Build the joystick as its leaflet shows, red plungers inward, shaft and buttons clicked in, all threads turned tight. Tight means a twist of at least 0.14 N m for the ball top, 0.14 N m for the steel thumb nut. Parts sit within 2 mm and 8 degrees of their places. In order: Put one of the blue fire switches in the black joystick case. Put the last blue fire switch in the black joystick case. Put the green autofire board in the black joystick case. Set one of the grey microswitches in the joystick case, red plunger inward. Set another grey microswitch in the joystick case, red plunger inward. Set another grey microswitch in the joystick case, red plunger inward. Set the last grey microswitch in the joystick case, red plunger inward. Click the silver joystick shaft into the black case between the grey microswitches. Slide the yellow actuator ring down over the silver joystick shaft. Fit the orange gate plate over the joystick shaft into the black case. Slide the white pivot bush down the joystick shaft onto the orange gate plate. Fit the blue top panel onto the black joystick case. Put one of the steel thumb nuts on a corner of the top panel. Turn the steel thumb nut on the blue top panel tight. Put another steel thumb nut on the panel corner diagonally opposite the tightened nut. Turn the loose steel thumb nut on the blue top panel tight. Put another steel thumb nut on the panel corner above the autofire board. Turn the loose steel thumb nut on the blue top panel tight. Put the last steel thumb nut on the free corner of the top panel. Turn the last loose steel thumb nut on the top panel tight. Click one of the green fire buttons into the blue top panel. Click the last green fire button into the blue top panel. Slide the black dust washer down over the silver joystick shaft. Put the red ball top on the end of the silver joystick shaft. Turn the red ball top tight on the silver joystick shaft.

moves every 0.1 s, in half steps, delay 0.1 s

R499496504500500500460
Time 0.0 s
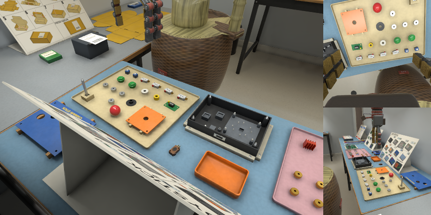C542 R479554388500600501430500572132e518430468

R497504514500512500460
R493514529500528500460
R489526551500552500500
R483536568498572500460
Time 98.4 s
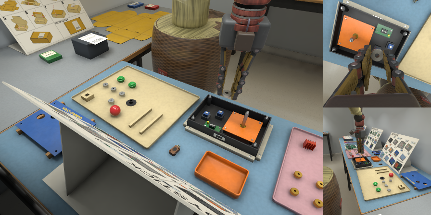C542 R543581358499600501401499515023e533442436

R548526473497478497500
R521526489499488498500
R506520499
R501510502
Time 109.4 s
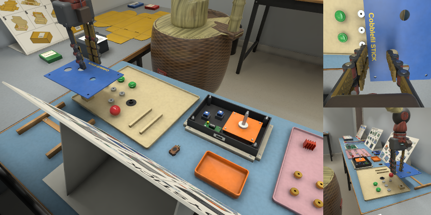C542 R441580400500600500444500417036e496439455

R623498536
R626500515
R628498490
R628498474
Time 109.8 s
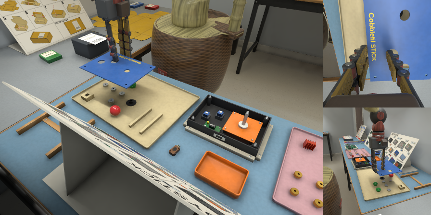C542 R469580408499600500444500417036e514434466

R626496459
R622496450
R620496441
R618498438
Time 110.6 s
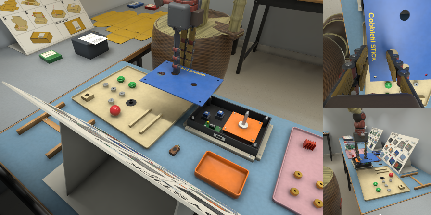C542 R515580388498600501444500417036e524434460

R613500441
R605504443
R586518453
R564534466
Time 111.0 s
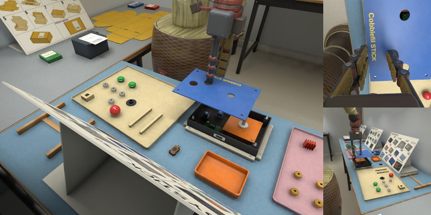C542 R540581375499600501444500417036e532438447

R535550482
R514556493
R502552499
R500540500
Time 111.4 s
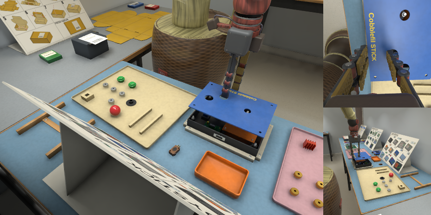C542 R546591372500600501444500417036e534442440

R502524500
R501514502
hold
hold
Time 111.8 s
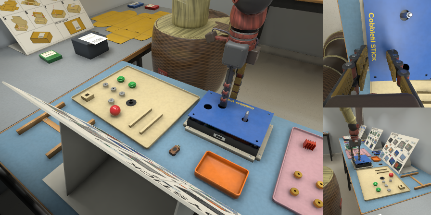C542 R546597371500600500444500417036e535445436

hold
hold
R501498502
R501500502
R500504502
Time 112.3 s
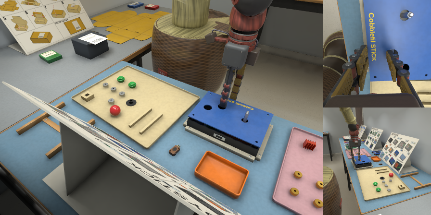C542 R546598372500600500444500417036e535446435

R500506502
R500508502
R501508502
hold
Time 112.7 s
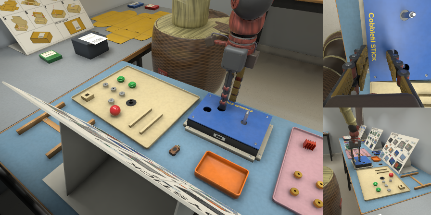C542 R546600371500600501444500417036e536447434

hold
hold
R500498502500500500510
R500498502500500500509
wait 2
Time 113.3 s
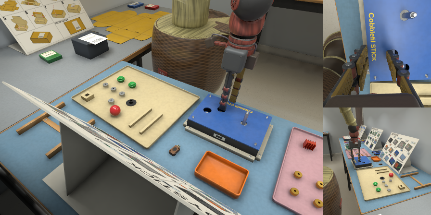C542 R546601371500600500444500417036e536447434

hold
hold
hold
hold
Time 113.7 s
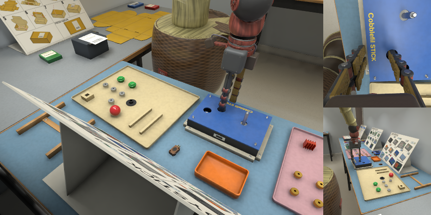C542 R546601371500600500444500417046e536447433

R495476505500502500500
R484458508500504500485
R449452516498512500500
R413466528500522500500
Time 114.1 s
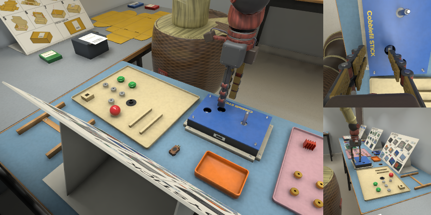C542 R544596372500600500443500418046e535445436

R389480532500528500500
R380490534501530502500
R378496534501530502500
R378496534500530502500
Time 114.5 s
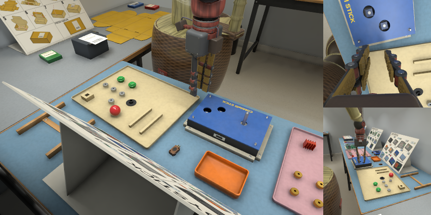C542 R521592378501600500428501431031e526441443

R378498536500530502500
R377498538501532502500
R377498538501532502500
R378498536501530504500
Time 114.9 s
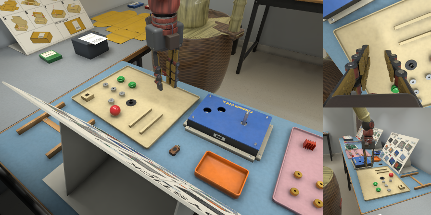C542 R497592385501600500415501448031e516440447

R378502536501530504500
R382508535501530502500
R391524533501528502500
R405540528500524502500
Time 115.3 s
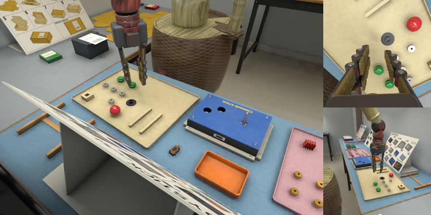C542 R473594392501600500406501467031e506441448

R437550520501516502500
R469548511
R491530504499502504500
hold
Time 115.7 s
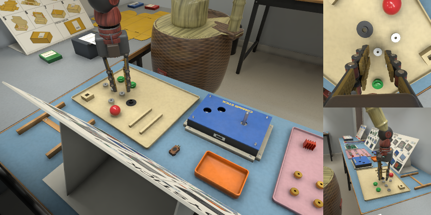C542 R461603395501600500403501476031e496447443

R499498504
hold
R500500502
R500510500
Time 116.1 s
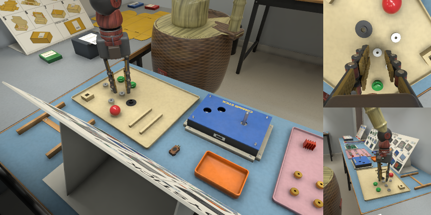C542 R461604395500600499403500476031e496448443

R500522502
R500520502
R499510504
R501500504500500500500
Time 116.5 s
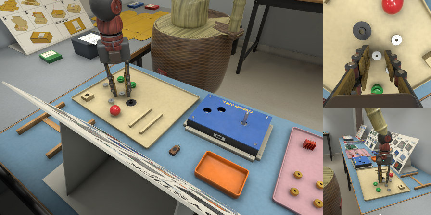C542 R461608394500600500403500476031e494450441

hold
R501496502500500500479
hold
hold
hold
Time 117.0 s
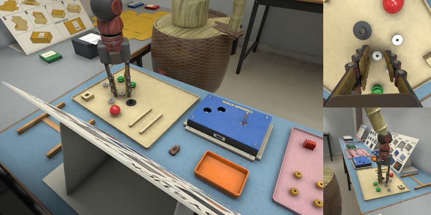C542 R461608395500600500403500476031e494450440

hold
hold
hold
hold
